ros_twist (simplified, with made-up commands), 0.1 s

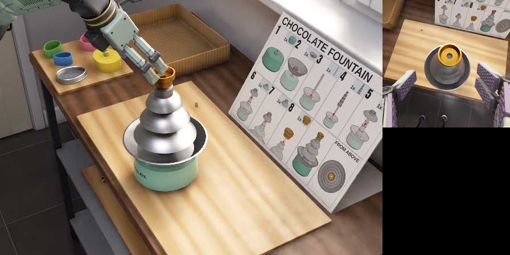R 650 -162 1186, 50 -1 -87, 0 -100 1, 97. Base. Camera 95 -932 1767, 52 58 -62, 74 -67 0

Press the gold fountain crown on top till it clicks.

twist: {linear: {x: -0.168, y: 0.035, z: 0.000}, angular: {x: -0.06, y: -0.52, z: 0.00}}
gripper: {position: 0.100}
cmd_vel: {linear: {x: 0.000, y: 0.000}, angular: {z: 0.00}}
